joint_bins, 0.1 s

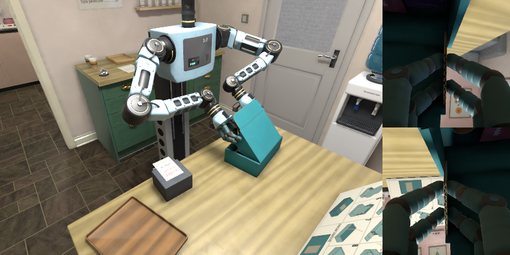R joints 45 50 -86 132 -7 -80 2, 456 -127 140, 82 3 -57, 1 100 6, 0, tips 18 -7 130, 19 5 130, -19 6 130, -19 -7 130. L joints 79 31 -118 129 9 -94 31, 443 92 142, 82 7 -57, -12 99 -6, 0, tips 18 5 130, 19 -7 130, -19 -8 131, -19 5 131. Torso joints 814. Base. Camera 812 -763 663, -58 60 -55, 72 70 -1

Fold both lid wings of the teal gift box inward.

124 128 123 124 113 130 133 0 128 128 128 128 128 128 128 128 128 128 128 128 125 125 122 125 118 124 130 0 128 129 129 128 128 128 128 128 128 128 128 129 128 128 128 128
